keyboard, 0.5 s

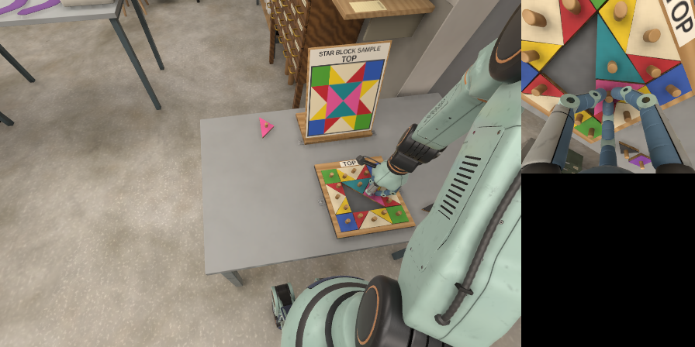R 372 689 332, 0 100 -1, 86 0 51, 9, tips 0 -11 147, 12 7 147, -10 6 147. Base. Head -8 60. Camera 722, 0 87 50, 100 0 0

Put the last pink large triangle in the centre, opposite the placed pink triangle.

> a4 r33 w2 z23 thumb 0 -13 0 index 9 5 0 middle -10 6 0
